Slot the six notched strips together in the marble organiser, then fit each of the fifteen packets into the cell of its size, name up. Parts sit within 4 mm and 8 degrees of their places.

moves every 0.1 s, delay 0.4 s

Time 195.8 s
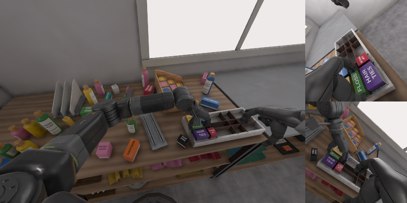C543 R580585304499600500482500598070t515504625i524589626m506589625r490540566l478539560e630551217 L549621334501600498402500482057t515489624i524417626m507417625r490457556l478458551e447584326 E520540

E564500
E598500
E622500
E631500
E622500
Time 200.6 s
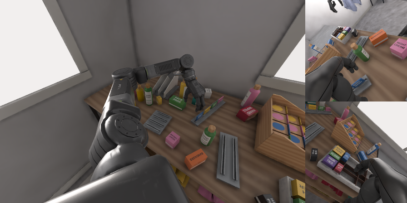C541 R607586218500600500559500580070t515504625i524589626m506589625r490540566l478539560e578552122 L541606367500600499447501585072t515497624i524410626m507410625r490460566l479461560e461563362 E567540

L456505542500506500500
L454508541500505500500
L456510538500505500500
L461513531501505501500
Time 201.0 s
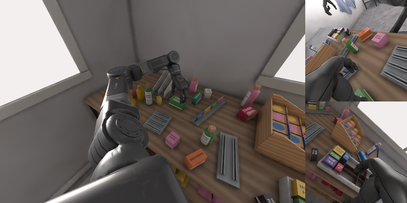C541 R607586218500600500559500580070t515504625i524589626m506589625r490540566l478539560e578552122 L524608384500600499453501588072t515497624i524410626m507410625r490460566l479461560e457560361 E567540

L469514523501505501500
L480515513
L489512507501502500500
L496508502
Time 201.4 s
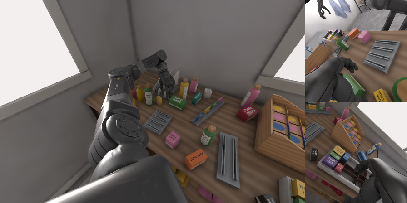C541 R607586218500600500559500580070t515504625i524589626m506589625r490540566l478539560e578552122 L507611400501600499459502591072t515497624i524410626m507410625r490460566l479461560e458561362 E567540

hold
hold
hold
hold
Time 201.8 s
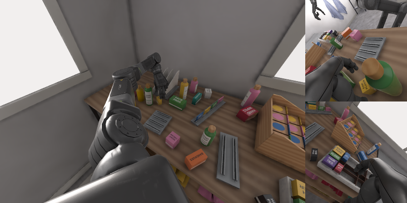C541 R607586218500600500559500580070t515504625i524589626m506589625r490540566l478539560e578552122 L500617405501600499463501593072t515497624i524410626m507410625r490460566l479461560e461563362 E567540

hold
L501505499500500501500t500495500i500505500m499506500
L501511499501500501500t500489500i500510500m499511500
L501516498t500497500i500501500m500501500
L500515499t500493500i500502500m500503500r500500498l500500498
L501511499t500498500i500504500m500504500r500500501l500500499
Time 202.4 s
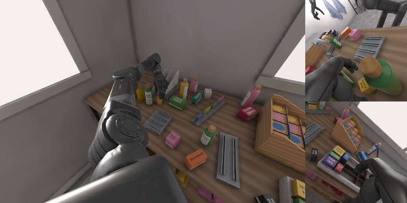C541 R607586218500600500559500580070t515504625i524589626m506589625r490540566l478539560e578552122 L499617405501600500463500593072t515497624i524410626m507410625r490460566l479461560e462564362 E567540

L501506499t500496500i500504500m500505500r500500501l500500501
L501502499t500501500i500500499m500501500l500500501
Lt500495500i500501500m500502500r500500499
L500499499t500499500i500502500m500501500r500500499
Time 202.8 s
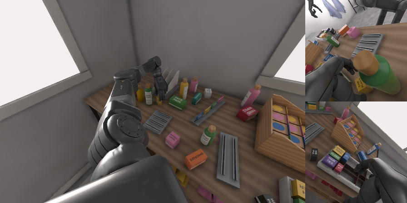C541 R607586218500600500559500580070t515504625i524589626m506589625r490540566l478539560e578552122 L500623405500600500463499593059t515490625i524415626m506416625r490460565l479461559e462565362 E567540

Lt500497499m500502499
Lt500501500m500500499
Lm500499500
hold
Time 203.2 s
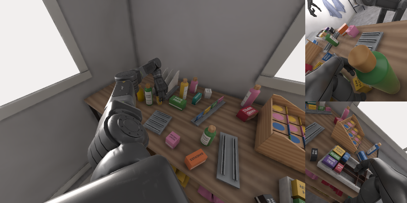C541 R607586218500600500559500580070t515504625i524589626m506589625r490540566l478539560e578552122 L500625405500600500463499593052t515486625i524419625m506420626r490460566l479461560e463566362 E567540

L500498498
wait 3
Lt500497500i500503500m500503500
Lt500491500i500509500m500508500
Lt500488500i500512500m500512500
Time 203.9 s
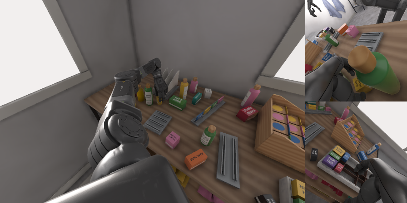C541 R607586218500600500559500580070t515504625i524589626m506589625r490540566l478539560e578552122 L500625405500600500463499593050t515486625i524421625m506421625r490460566l479461560e462566362 E567540

Lt500489500i500511500m500511500
Lt500497499i500502499m500501499
Lt500493498i499502499m500501499r500499498l500500498
Lt501488497i499504499m500503498r500500497l501500497
Lt501490498i499505499r500500497
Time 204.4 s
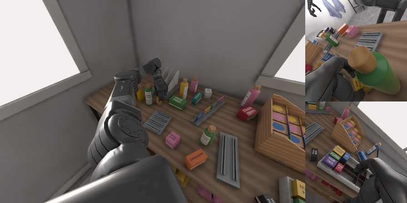C541 R607586218500600500559500580070t515504625i524589626m506589625r490540566l478539560e578552122 L500625405500600500463499593035t515478625i524429626m506428625r490460566l479461560e462566362 E567540

L501497499t501490498i499507499m500506499r500500497l501499497
L501491499r500500497
L501483499r500500497l500500498
L504472498500498500500t501489498r500500497l500500498
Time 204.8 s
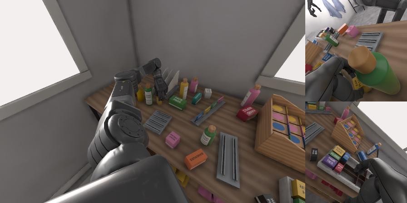C541 R607586218500600500559500580070t515504625i524589626m506589625r490540566l478539560e578552122 L500625405500600500463499593030t515475624i524430625m506430625r490460564l479461558e462566362 E567540

L510464496500497500500
L521458492500496500500r500499498l500499498
L532458487500496500500e503489502
L542463481500496501500
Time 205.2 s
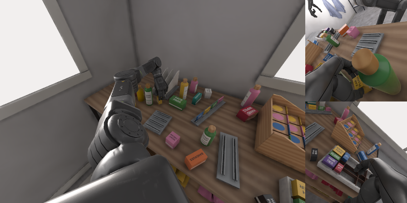C541 R607586218500600500559500580070t515504625i524589626m506589625r490540566l478539560e578552122 L500622405500600500463500593029t515476624i523431626m506431625r490460560l479460555e462565362 E567540

L546468477500496500500r499499499l500499499
L548474473500496500500
L548478471500495500500
L548482468500495500500r500499499
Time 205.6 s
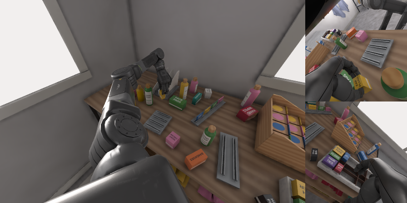C541 R607586218500600500559500580070t515504625i524589626m506589625r490540566l478539560e578552122 L509606401500600500459499591029t515476624i523431626m506431625r490459558l479459552e462560362 E567540

L548484466500496499500
L547486464500496499500
L546487462499496499500
L545489461499496500500
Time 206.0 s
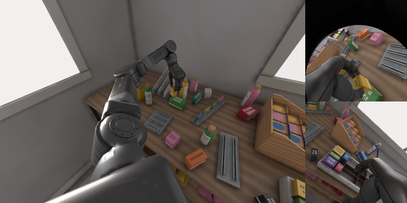C541 R607585218500600500559500580070t515504625i524589626m506589625r490540566l478539560e578552122 L524597393499600501454499589029t515476624i523431626m506431625r490458557l478458551e465561363 E567540

L543490460500496500500
L543491458500495500500e522502499
L542492457500495499500e522500499
L541493456500496499500
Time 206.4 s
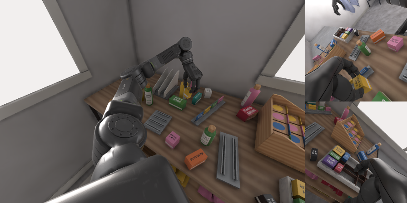C541 R607585218500600500559500580070t515504625i524589626m506589625r490540566l478539560e578552122 L543592380499600500449499586029t515476624i523431626m506431625r490458556l478458551e472562363 E567540

L540494456500496499500
L539494455500496500500
L538495454500496500500
L537496452500496499500
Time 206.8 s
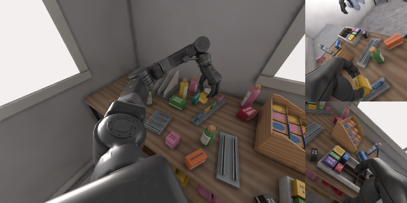C541 R607586218500600500559500580070t515504625i524589626m506589625r490540566l478539560e577552122 L559589364499600500444500583029t515476624i523431626m506431625r490458556l478458551e481564363 E567540

L536497451500496499500
L534498451500496499500
L534498450500496500500e533499488
L533499450500496499500
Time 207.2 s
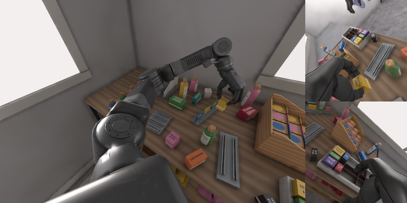C541 R607585218500600500559500580070t515504625i524589626m506589625r490540566l478539560e577552122 L574587347499600500440499580029t515476624i523431626m506431625r490458556l478458551e492565361 E567540

L532499449500496499500
L530500449500496499500
L528501447500495500500
L527502447500495500500
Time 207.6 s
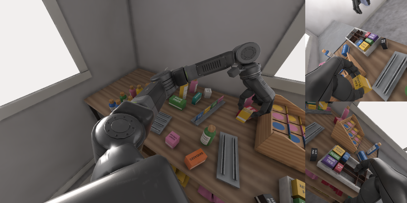C541 R607585218500600500559500580070t515504625i524589626m506589625r490540566l478539560e577552122 L590586326499600500435499576029t515476624i523431626m506431625r490458556l478458551e508566356 E567540

L525503447500496499500
L525504446499496499500e531498475
L523506446500496499500
L521507445500495499500
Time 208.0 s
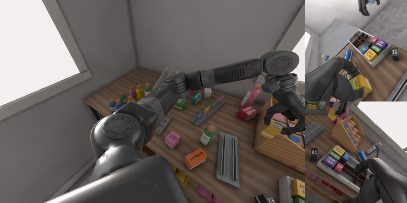C541 R607585218500600500559500580070t515504625i524589626m506589625r490540566l478539560e577552123 L601587307499600500431499572029t515476624i523431626m506431625r490458556l478458551e521566348 E567540

L519509445500496499500
L516511444500496499500
L513514445500496499500
L509521447500495500500
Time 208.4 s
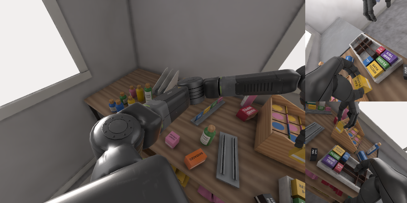C541 R607586218500600500559500580070t515504625i524589626m506589625r490540566l478539560e577552123 L610589289499600500428500569029t515476624i523431626m506431625r490458556l478458551e530566341 E567540

L506527452499495500500e516510472
L503531466499496499500
L500531482500497499500
L499525494
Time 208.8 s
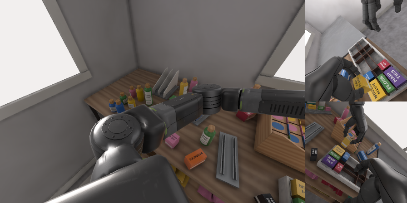C541 R607586218500600500559500580070t515504625i524589626m506589625r490540566l478539560e577552123 L617593267500600500424500565029t515476624i523431626m506431625r490458556l478458551e540567329 E567540

L498518498
L499509501
hold
hold
